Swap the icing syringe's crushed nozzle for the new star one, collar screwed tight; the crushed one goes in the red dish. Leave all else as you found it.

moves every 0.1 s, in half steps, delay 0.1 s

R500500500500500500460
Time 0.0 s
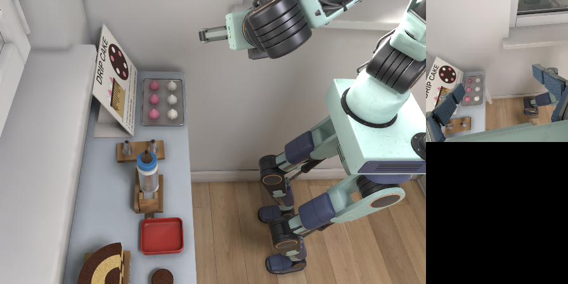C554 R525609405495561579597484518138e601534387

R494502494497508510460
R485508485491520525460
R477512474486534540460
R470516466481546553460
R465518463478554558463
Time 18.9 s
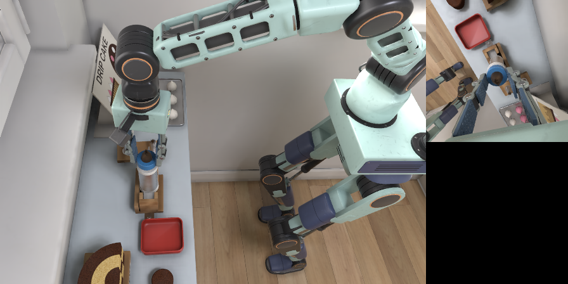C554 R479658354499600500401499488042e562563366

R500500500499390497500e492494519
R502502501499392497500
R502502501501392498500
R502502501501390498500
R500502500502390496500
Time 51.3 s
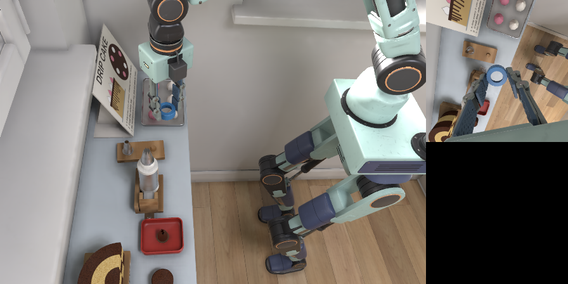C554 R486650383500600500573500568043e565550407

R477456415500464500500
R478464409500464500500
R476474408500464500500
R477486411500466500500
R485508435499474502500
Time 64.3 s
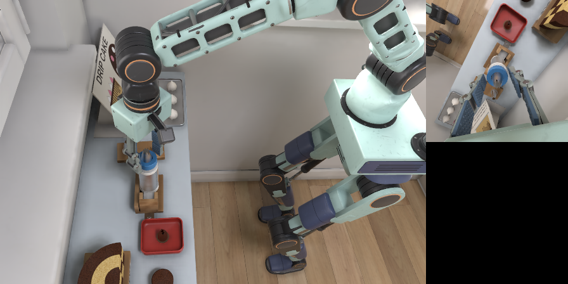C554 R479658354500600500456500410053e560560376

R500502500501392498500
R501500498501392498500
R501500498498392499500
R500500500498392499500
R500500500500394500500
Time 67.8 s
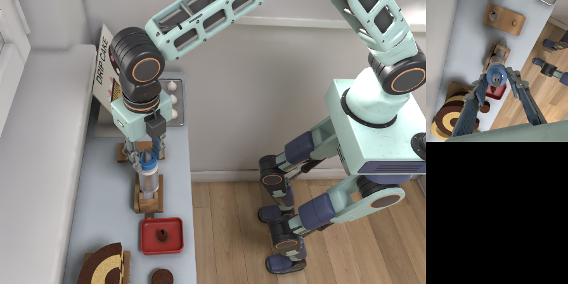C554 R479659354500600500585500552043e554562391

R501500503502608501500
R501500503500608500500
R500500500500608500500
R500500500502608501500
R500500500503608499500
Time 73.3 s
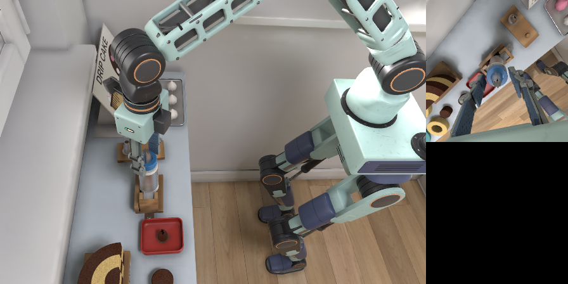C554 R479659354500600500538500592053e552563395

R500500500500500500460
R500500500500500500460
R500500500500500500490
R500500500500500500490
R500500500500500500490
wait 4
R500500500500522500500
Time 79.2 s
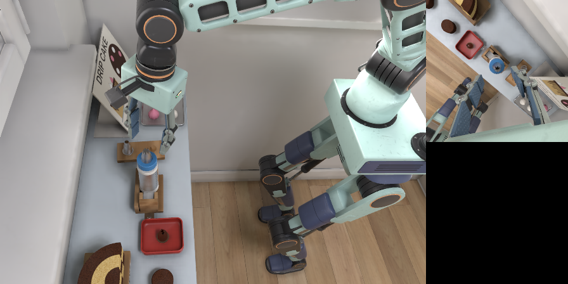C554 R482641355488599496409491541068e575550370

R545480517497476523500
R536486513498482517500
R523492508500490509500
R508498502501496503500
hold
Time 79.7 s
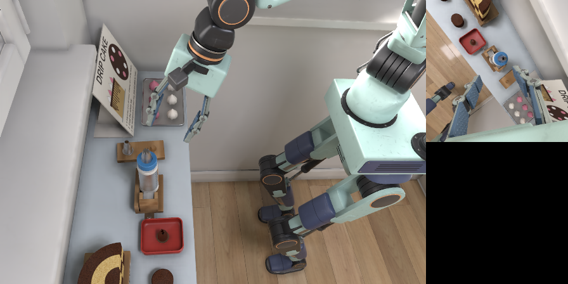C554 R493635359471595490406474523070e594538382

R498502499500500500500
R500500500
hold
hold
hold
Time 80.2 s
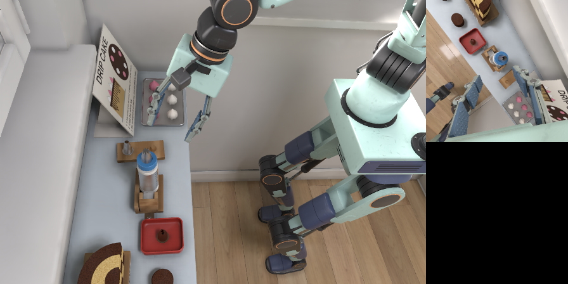C554 R493635359471595489406474523070e594538382

hold
hold
hold
hold
hold
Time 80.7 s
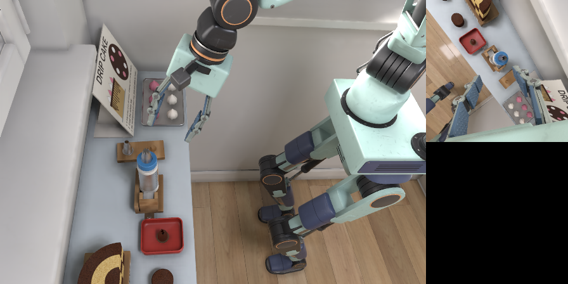C554 R493635359471595490406474523070e594538382

hold
hold
hold
hold
hold
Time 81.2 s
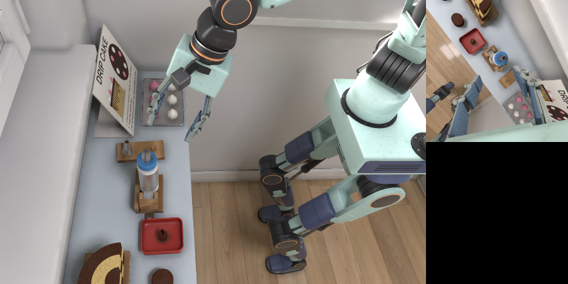C554 R493635359471595490406474523070e594538382

done
